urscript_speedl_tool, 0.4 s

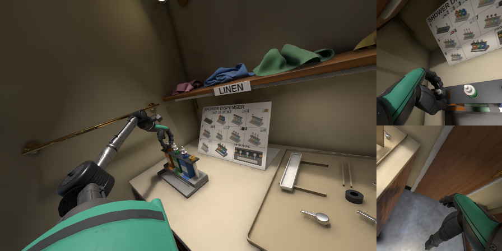R 371 344 -166, 0 100 0, 91 0 41, 96, tips 15 -12 123, 21 106 124, 4 106 125, -13 107 122, -28 104 102. L -190 272 706, 1 100 -1, -48 -1 -88, 32, tips 15 -23 124, 23 -70 125, 6 -70 125, -10 -43 56, -22 -42 51. Base. Head 67 9. Camera 438, -8 27 96, 96 27 0

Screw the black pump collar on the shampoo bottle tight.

speedl(in_tool([0.000, 0.000, 0.000, 0.00, 0.00, 0.00]), a=5) # right
rq_move(0) # right
set_thumb([0.000, 0.000, 0.000]) # right
set_index([0.000, 0.000, 0.000]) # right
set_middle([0.000, 0.000, 0.000]) # right
set_ring([0.000, 0.000, 0.000]) # right
set_little([0.000, 0.000, 0.000]) # right
speedl(in_tool([0.002, -0.001, 0.004, -0.03, -0.01, -2.00]), a=5) # left
rq_move(151) # left
set_thumb([0.000, 0.008, 0.001]) # left
set_index([0.000, -0.007, 0.000]) # left
set_middle([0.000, -0.007, 0.000]) # left
set_ring([0.001, 0.004, 0.011]) # left
set_little([-0.002, -0.002, 0.006]) # left
set_base([0.000, 0.000, 0.000])
set_head([0.00, 0.00])
